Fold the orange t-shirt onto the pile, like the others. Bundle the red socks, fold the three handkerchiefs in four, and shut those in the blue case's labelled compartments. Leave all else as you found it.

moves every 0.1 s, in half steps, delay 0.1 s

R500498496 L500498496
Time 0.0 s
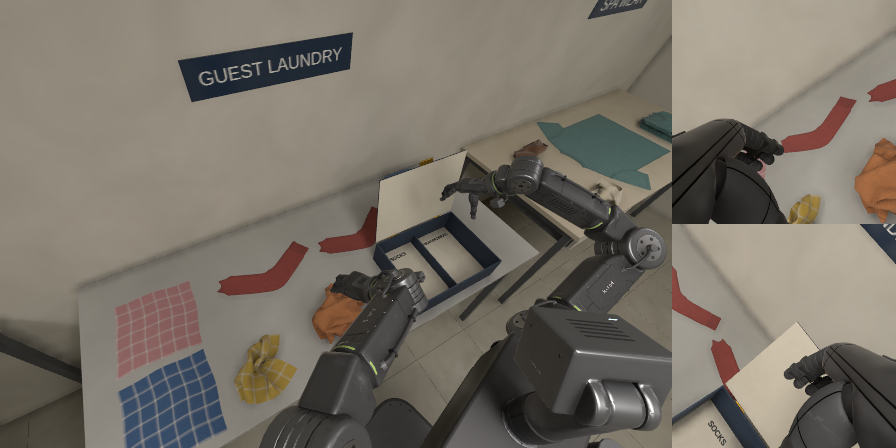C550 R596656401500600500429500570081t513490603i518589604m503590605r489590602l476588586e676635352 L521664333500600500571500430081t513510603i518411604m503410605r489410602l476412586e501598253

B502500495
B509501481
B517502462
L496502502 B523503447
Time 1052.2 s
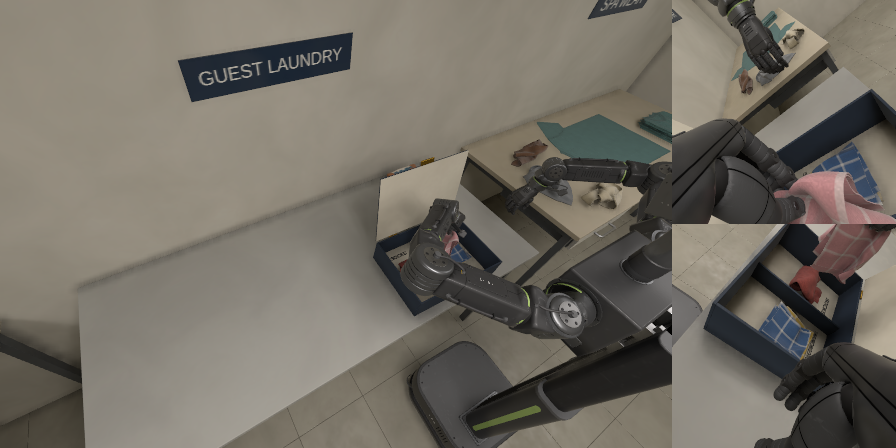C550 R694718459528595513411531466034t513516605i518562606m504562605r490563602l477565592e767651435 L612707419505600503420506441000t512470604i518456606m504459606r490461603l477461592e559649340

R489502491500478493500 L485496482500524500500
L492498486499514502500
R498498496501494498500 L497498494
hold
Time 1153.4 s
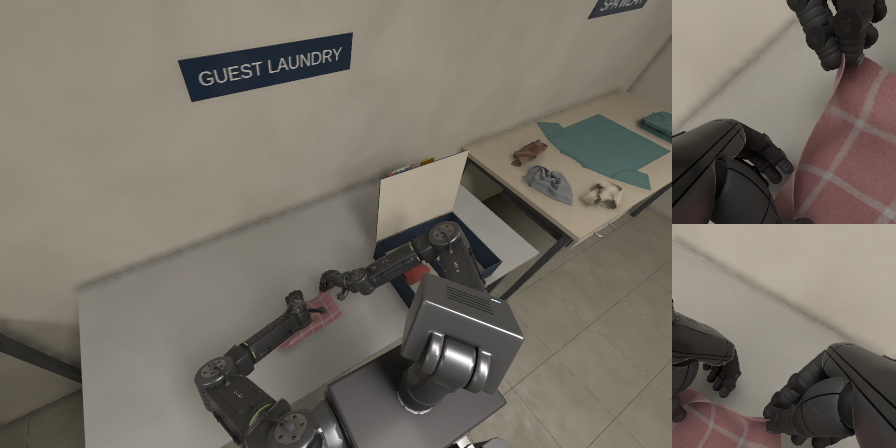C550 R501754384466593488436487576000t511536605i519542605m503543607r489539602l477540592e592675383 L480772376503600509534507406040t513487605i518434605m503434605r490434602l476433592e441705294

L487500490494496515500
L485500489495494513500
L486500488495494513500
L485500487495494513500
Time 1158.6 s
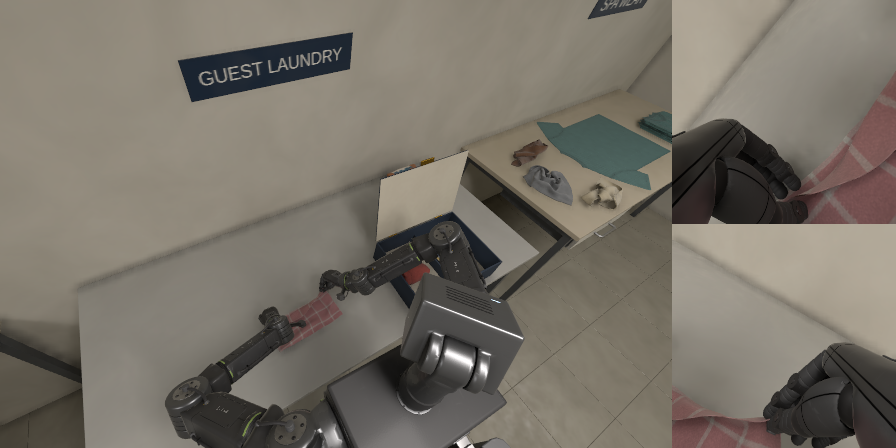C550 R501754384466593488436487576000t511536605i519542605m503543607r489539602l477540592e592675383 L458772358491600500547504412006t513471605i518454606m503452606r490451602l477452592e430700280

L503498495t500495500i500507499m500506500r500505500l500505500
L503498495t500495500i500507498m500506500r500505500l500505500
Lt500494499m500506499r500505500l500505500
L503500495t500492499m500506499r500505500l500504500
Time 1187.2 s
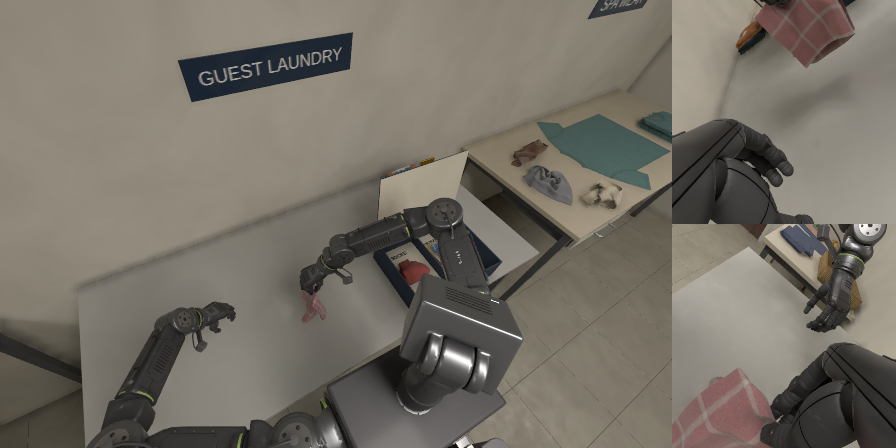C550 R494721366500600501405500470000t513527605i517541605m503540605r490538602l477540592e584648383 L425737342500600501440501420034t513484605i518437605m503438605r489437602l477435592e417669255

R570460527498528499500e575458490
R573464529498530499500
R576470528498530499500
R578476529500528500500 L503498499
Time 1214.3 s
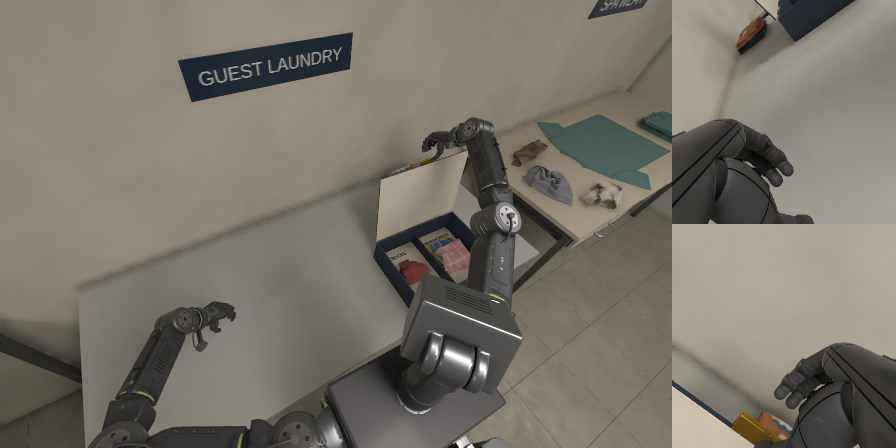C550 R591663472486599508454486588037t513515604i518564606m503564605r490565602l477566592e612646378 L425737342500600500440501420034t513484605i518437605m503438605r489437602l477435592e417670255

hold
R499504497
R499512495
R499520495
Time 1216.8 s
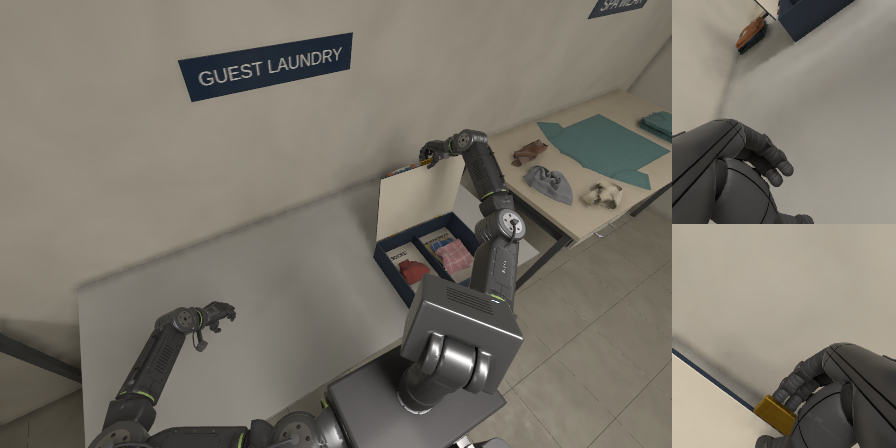C550 R590672472486599508454486588028t513519604i518558606m503560605r490560602l477562592e617652377 L425737343500600500440501420034t513484605i518437605m503438605r489437602l477435592e417670255

Rt500504500i500493500m500495500r500495500
Rt500504500i500493499m500495500r500495500l500495500
Rt500504500i500493499m500495500r500495500l500495500
Rt500504500i500494500m500495500r500495500l500494500
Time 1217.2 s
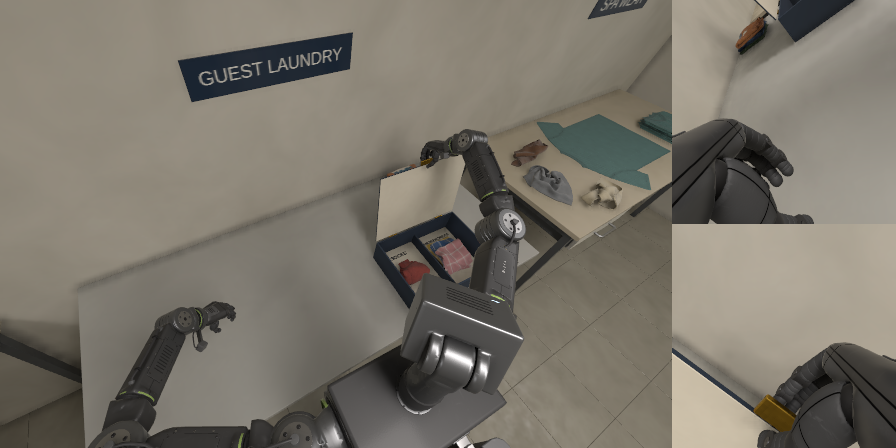C550 R590672472486599508454486588015t513524605i518549605m503553605r490553602l476556592e617652377 L425737343500600500440501420034t513484605i518437605m503438605r489437602l477435592e417670255

Rt500504500i500499500m500495500r500495500l500494500
Rt500505500i500502500m500495500r500494500l500494500
Rt500505500m500495500r500494500l501494500
Rt500505500m500495500r500494500l501494500
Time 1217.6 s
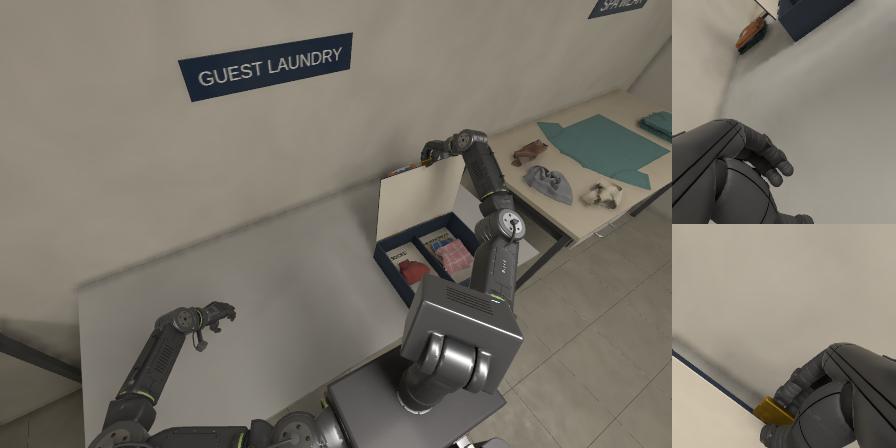C550 R590672472486599508454486588007t513529605i518549605m503547605r489547603l476549592e617652377 L425737343500600500440501420034t513484605i518437605m503438605r489437602l477435592e417670255

Rm500495500r500495500l501497500
Rt500505498i500497499m500500499r500498499
Rt501510496i500494498m500500498r500497499l500498499
Rt501512495m500499498
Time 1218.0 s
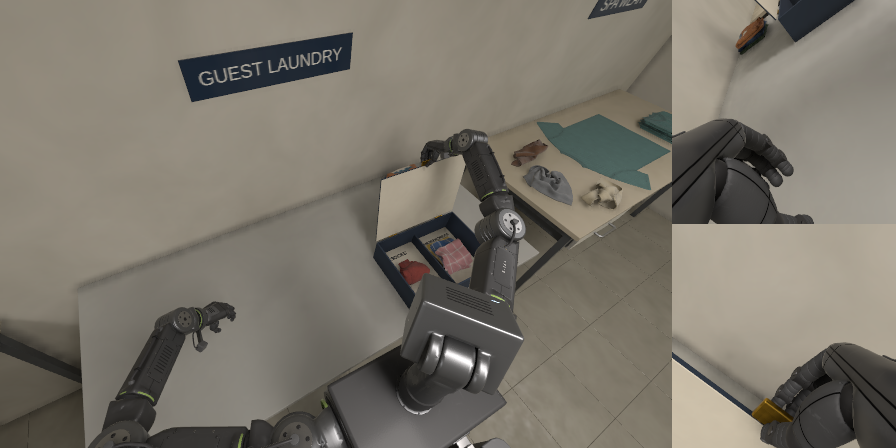C550 R590672471486599508454486588004t513529605i518547605m503546605r489545603l476547592e617652377 L425737342500600500440501420034t513484605i518437605m503438605r489437602l477435592e417670255

Ri500496499
Rt501510497r501496498l501498499
hold
hold
Rr501497499
Rl501499500
hold
hold
hold
Rl500498499
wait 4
Ri499497499
hold
Rm500499500r500496498
hold
hold
R507496488502500501500l501499500
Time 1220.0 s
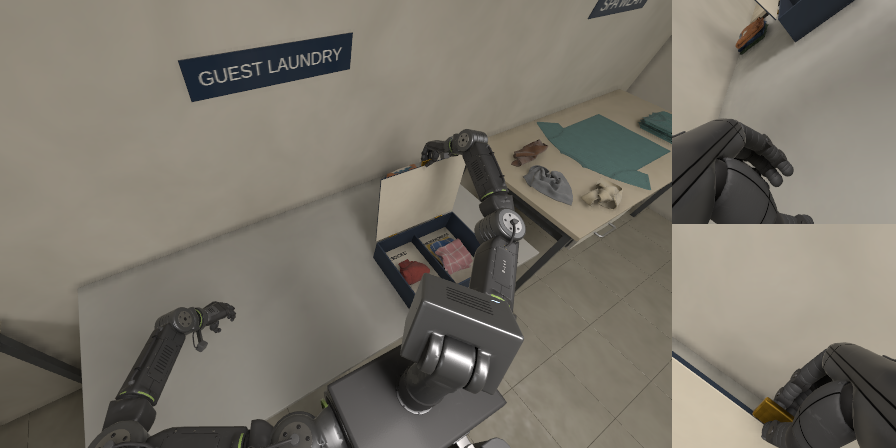C550 R590672471486599508454487588003t513530604i517545604m503545605r489544603l476547592e617652377 L425737343500600500440501420034t513484605i518437605m503438605r489437602l477435592e417670255

R511496477503500502500t500510497
R519494463506500506500
R526494451507500508500e575512463
R530494444506500510500t501510497
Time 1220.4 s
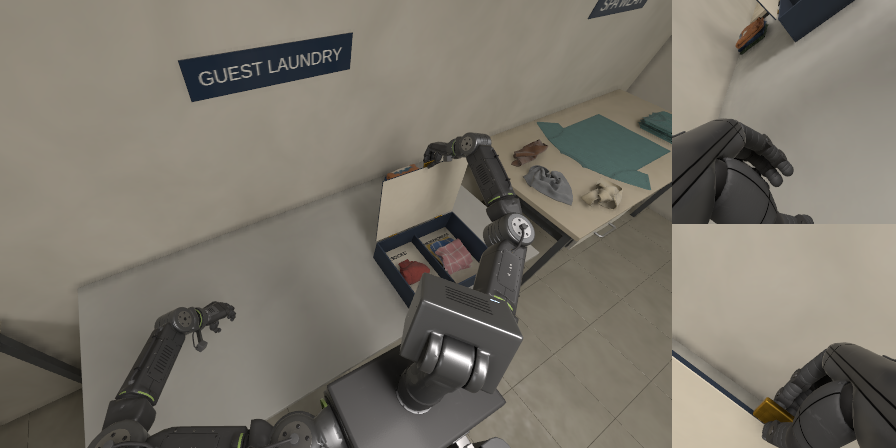C550 R593672467484598511454483587003t513530604i517545605m503545605r489544603l477547592e627654373 L425737343500600500440501420034t513484605i518437605m503438605r489437602l477435592e417670255

R531496442506500510500
R530498444506500510500
R530500444506500510500
R529502443506498510500l500499500
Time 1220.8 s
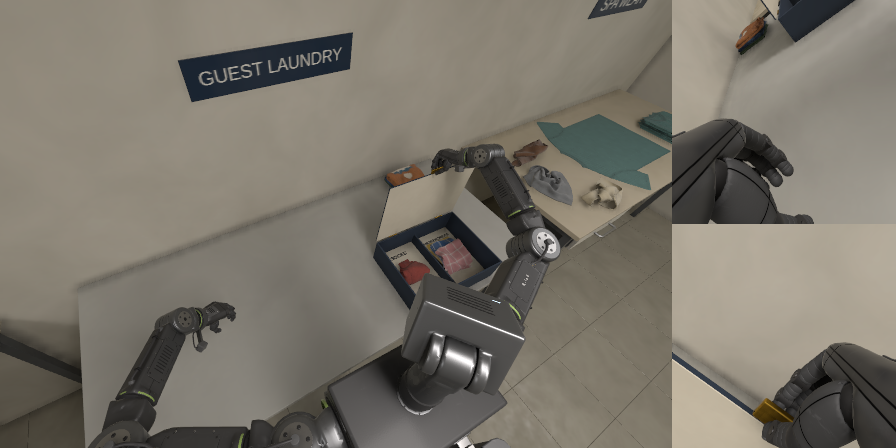C550 R598671457478596515455476586003t513530604i517545604m503545605r489544602l477547592e639657363 L425737342500600500440501420034t513484605i518437605m503438605r489437602l477435592e417670255

R529504443506498510500l499499500
R529506443506498510500
R529508443506498510500l500499500
R529510445507498508500i500497499r501497499l501499500
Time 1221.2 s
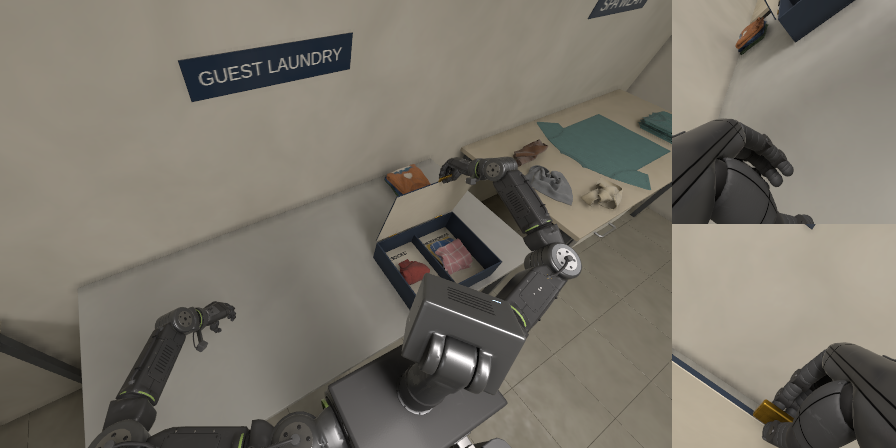C550 R602672449473595518456471585003t512530604i517545604m503545605r489544602l476546592e647659355 L425737343500600500440501420034t513484605i518437605m503438605r489437602l477435592e417670255

R529512445505498507500
R528512444505498507500l500499499
R528514444506498510500
R527516446506498510500
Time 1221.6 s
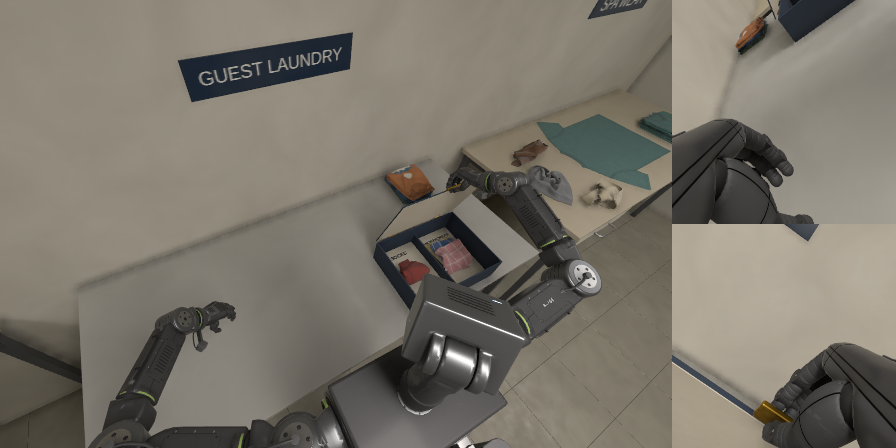C550 R607674440469593522456466583003t512529604i517544604m503545605r489544602l477545592e654660344 L425737343500600500440501420034t513484605i518437605m503438605r489437602l477435592e417670255

R527518446506498510500
R527520446507498508500e523514440 Le500500500
R526522448507498508500e519518439
R526522448506498510500
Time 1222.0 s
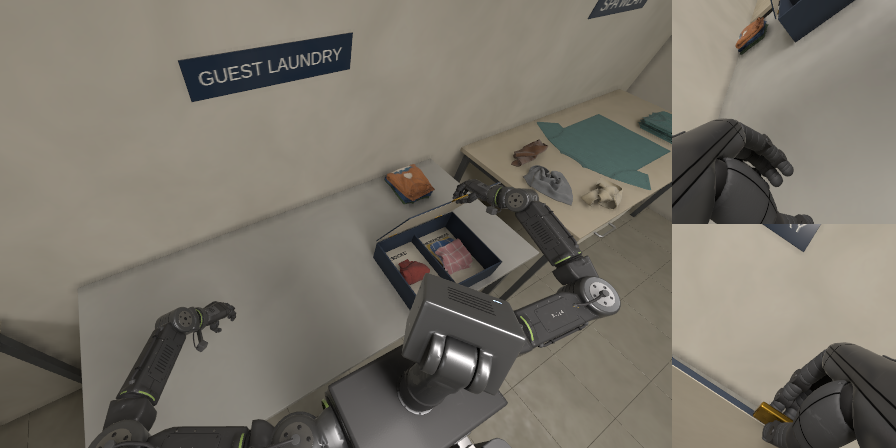C550 R612679430463589526458459581003t512529604i517544604m503545605r490544602l477545591e660663330 L425737343500600501440501420034t513484605i518437605m503438605r489437602l477435592e417670255

R525524450506498510500t502511497
R525528450506498510500
R525530450507498508500
R524530451507498508500
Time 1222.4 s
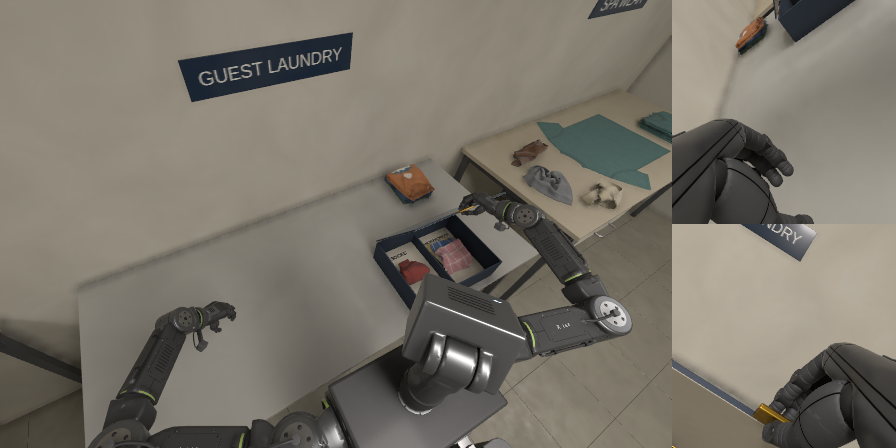C550 R616683423458586529459454579003t512529605i517544604m503545605r490544602l477545591e662665322 L425737343500600500440500420034t513484605i518437605m503438605r489437602l477435592e417670256

R523532453505496507500
R523534453505496507500t503511496r500498499
R522536455504496509500
R522538455506498510500
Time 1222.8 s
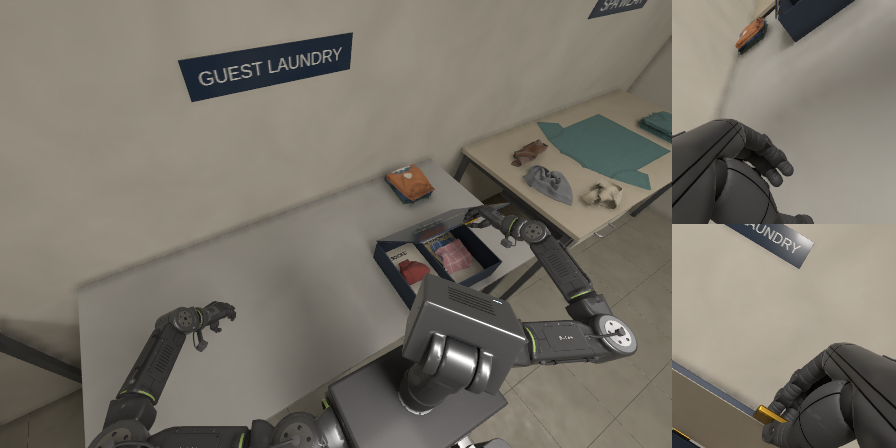C550 R620690414453582532460448576003t512529605i517544604m503545605r489544602l477545591e663672310 L425737343500600500440500420034t513484605i518437605m503438605r489437602l477435592e417670256

R521538456507498508500
R520540458507498508500
R520540458507496508500
R519542460507496508500
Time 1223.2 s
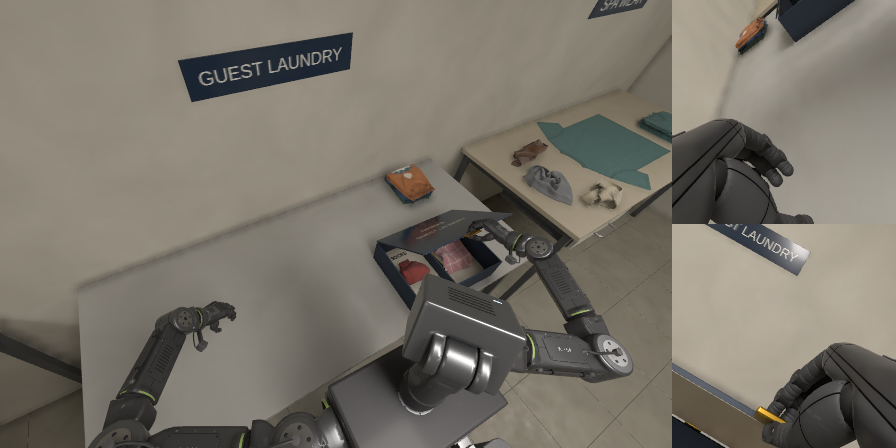C550 R624697407449578535462443573003t512529605i517544604m503545605r489545602l477545591e662680302 L425737343500600500440500420034t513484605i518437605m503438605r489437602l477435592e417670256

R519544463507496508500
R518546464507498508500
R516546465505498507500
R515548467505498507500
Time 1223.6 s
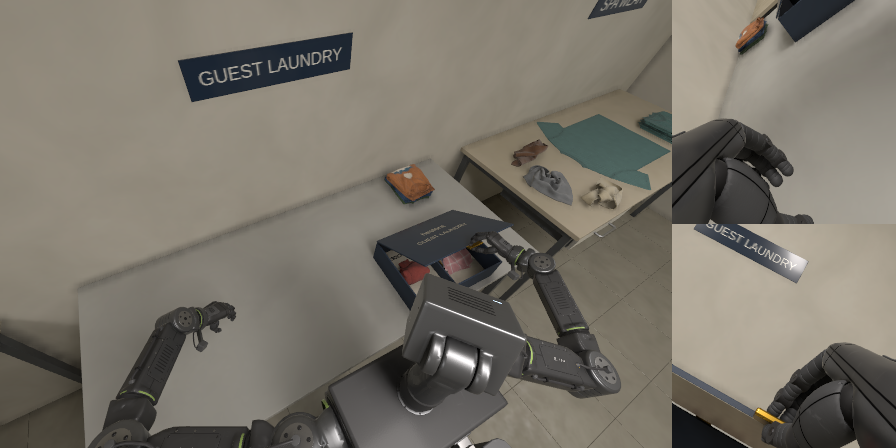C550 R627705402445574538464438569004t512528605i517544604m503545605r489545602l477545591e659687298 L425737343500600500440500420034t513484605i518437605m503438605r489437602l477435592e417670256

R516550468505496507500m501500500r501498499
R515550470507496508500i500499499
R514552471507496508500
R513552473507496508500t503512496
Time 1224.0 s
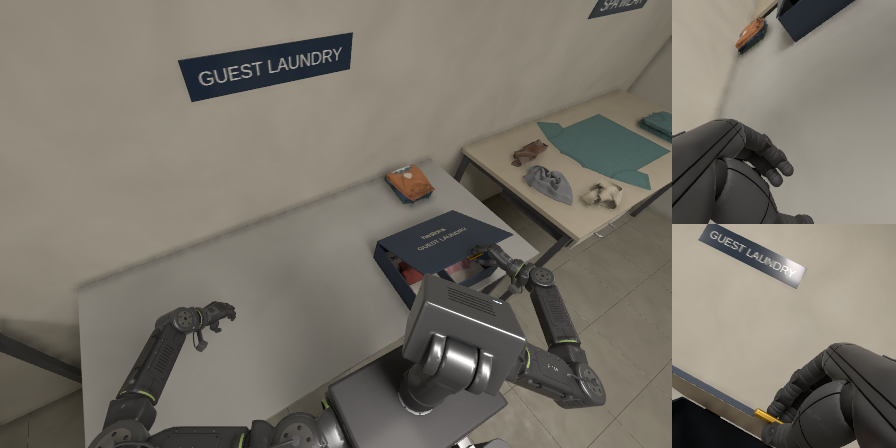C550 R629715397440569540466433565004t512528605i517544604m504546605r490546602l477545591e653698293 L425737343500600500440500420034t513484605i518437605m503438605r489437602l477435592e417670256

R512554475505496507500m500498500r500497499
R511554477505496507500
R510554478505496507500t504512496i500499500e479530500
R509556480505496507500e486522501
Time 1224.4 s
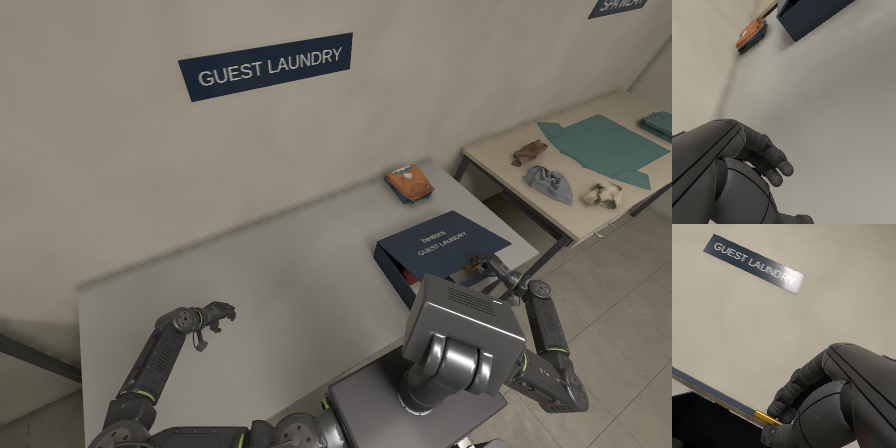C550 R631725393436564542468428561005t512527605i517544604m504547606r489547603l477545591e648706292 L425737343500600500440500420034t513484605i518437605m503438605r489437602l477435592e417670256

R508556482505496507500m500498499r500497499e491512504
R507548483503498506500e494508506
R505536487502498504500e497504505
R503520490e501502503
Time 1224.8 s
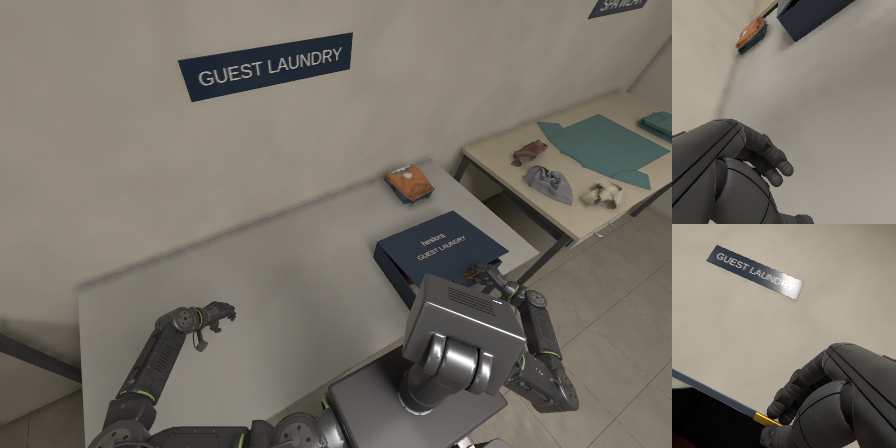C550 R632733391433560543470424558007t512526605i517543604m504547606r489549603l477545591e647708293 L425737343500600500440500420034t513484605i518437605m503438605r489437602l477435592e417670256

Re503498502
hold
R502498497497500501500
hold
Rt505514496r501496498
